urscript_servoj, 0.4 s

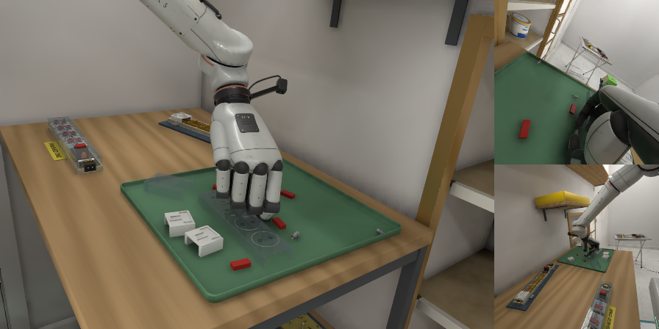R joints 11 26 104 -64 70 97, 577 -234 3, -1 0 -100, -18 -98 0, 6, tips 25 47 154, 26 86 157, 9 62 105, -14 57 93, -30 55 84. Torso joints 404. Camera 207 -762 365, 51 77 -38, 85 -53 8
servoj([0.1878, 0.4505, 1.8104, -1.1086, 1.2229, 1.6844])
rq_move(245)
set_thumb([0.025, 0.047, 0.154])
set_index([0.026, 0.086, 0.157])
set_middle([0.009, 0.062, 0.105])
set_ring([-0.014, 0.057, 0.093])
set_little([-0.030, 0.055, 0.084])
set_torso([0.404])

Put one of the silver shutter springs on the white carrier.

servoj([0.1870, 0.4509, 1.8132, -1.1090, 1.2196, 1.6893])
rq_move(255)
set_thumb([0.025, 0.052, 0.154])
set_index([0.026, 0.081, 0.156])
set_ring([-0.014, 0.057, 0.094])
set_little([-0.030, 0.056, 0.084])
